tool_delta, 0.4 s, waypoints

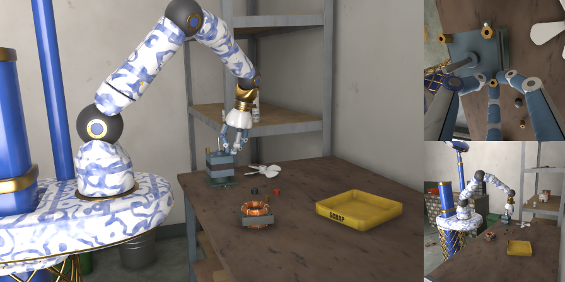R 53 304 1222, -25 96 14, 88 28 -38, 8, tips 0 -12 146, 9 6 146, -11 6 145. Base. Camera 420, -1 21 98, 100 5 0

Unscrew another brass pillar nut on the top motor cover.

R500500499501500388492t500516491i481488486m517491489 B500500500
